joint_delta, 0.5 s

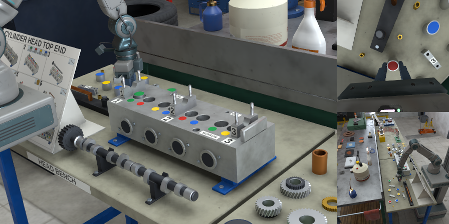R joints 0 44 -6 118 12 18 43, 493 -41 57, 0 0 -100, 86 51 0, 32. Torso joints 602. Base. Camera -470 -1262 712, 61 67 -43, 71 -70 -9

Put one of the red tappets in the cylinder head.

R484335435524476646528494 B500500500
